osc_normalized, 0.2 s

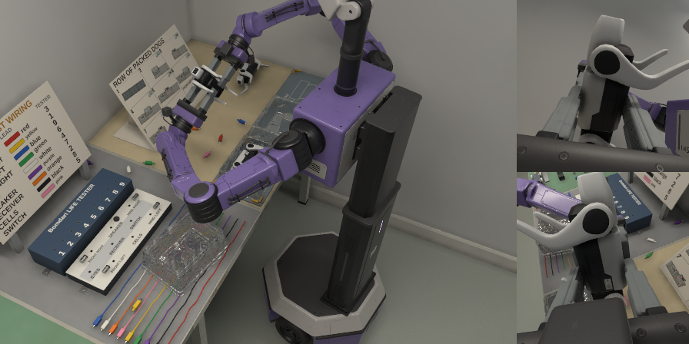R 443 137 343, 5 83 -56, 100 -6 0, 51. L 445 178 332, -6 -82 57, -100 6 -1, 51. Base. Camera -474 1182 1411, 39 -55 -74, -81 -59 2

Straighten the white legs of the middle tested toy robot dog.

[0.000, 0.000, 0.000, 0.000, 0.000, 0.000, -0.37, 0.000, 0.000, 0.000, 0.000, 0.000, 0.000, 0.12, 0.000, 0.000, 0.000]
